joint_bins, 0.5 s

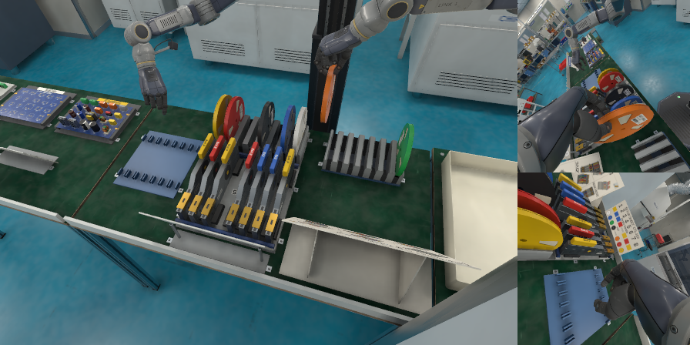R joints 89 59 -71 74 86 -75 -73, 445 -498 1012, 13 -13 -98, 71 71 0, 16, tips 15 25 124, 15 68 125, 6 43 74, -10 40 66, -21 39 59. L joints 50 100 -84 118 117 -57 -25, 333 48 1172, 0 0 -100, -1 100 0, 9, tips 15 -35 124, 24 -59 125, 7 -59 125, -10 -42 56, -22 -42 51. Torso joints 709. Base. Camera 1101 116 1716, -55 -23 -80, -31 95 -7

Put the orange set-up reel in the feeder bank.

128 128 128 128 128 128 128 41 128 128 128 128 128 128 128 128 128 128 128 128 128 128 128 39 147 119 92 105 143 191 0 128 128 128 128 128 128 128 128 128 128 128 128 128 128 128 128 128 128 128
